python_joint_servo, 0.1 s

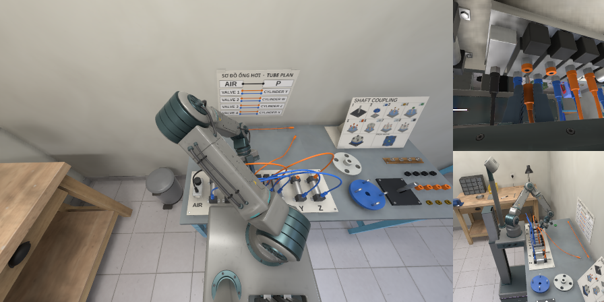R joints -57 53 -52 124 24 67 137, 313 30 107, -63 -31 -71, 44 -90 0, 12. Torso joints 607. Base. Head 0 54. Camera -4 150 759, 58 0 -81, 0 -100 0
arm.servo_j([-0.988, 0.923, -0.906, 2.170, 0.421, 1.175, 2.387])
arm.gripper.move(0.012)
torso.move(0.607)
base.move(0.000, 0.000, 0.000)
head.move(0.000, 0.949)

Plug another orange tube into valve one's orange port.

arm.servo_j([-0.983, 0.937, -0.897, 2.171, 0.429, 1.162, 2.387])
arm.gripper.move(0.000)
